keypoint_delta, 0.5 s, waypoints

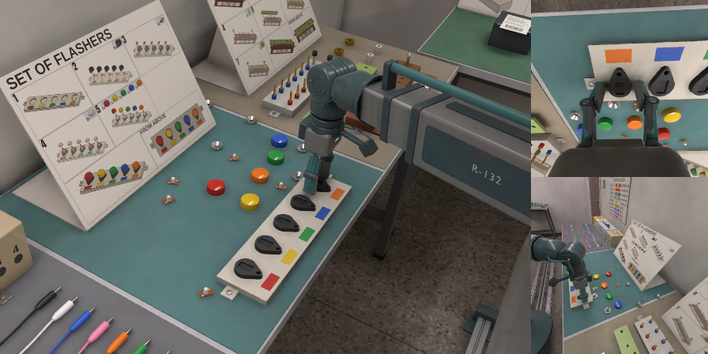R 152 742 909, 0 100 0, -50 0 -87, 50. Camera 771, 4 63 77, 100 -6 0

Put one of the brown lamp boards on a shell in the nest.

R460481493480499476521499523
